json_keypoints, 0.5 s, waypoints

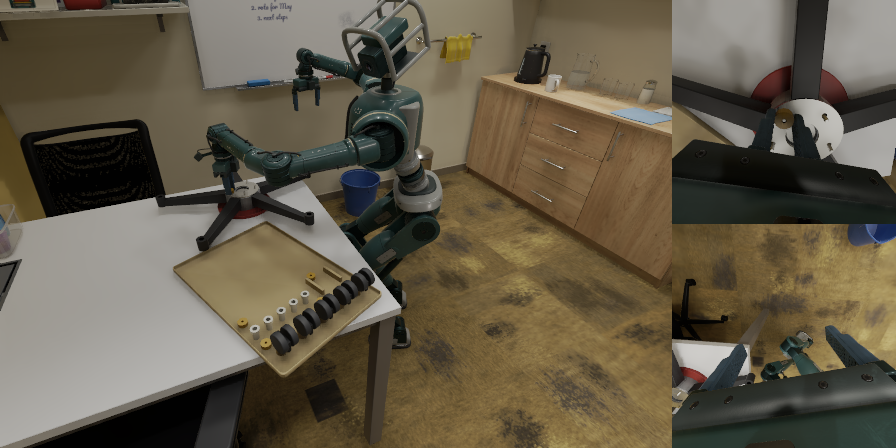R 367 -401 232, 1 0 -100, -70 -72 -1, 110. L 573 146 87, -1 0 -100, -4 -100 0, 25. Base. Camera 84 1297 733, 8 -83 -56, -100 -9 -1
{"right": {"points": [366.1, -400.8, 352.4, 412.6, -354.4, 232.8, 322.0, -447.6, 232.0]}, "left": {"points": [574.6, 145.5, 207.0, 572.5, 123.8, 86.9, 574.2, 168.3, 87.1]}, "base": [0.0, 0.0, 0.000]}

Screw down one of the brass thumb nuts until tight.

{"right": {"points": [366.8, -400.8, 352.1, 413.2, -354.4, 232.4, 322.6, -447.6, 231.7]}, "left": {"points": [576.7, 146.5, 206.9, 557.8, 140.4, 86.9, 595.4, 152.5, 86.8]}, "base": [0.1, -0.1, 0.000]}
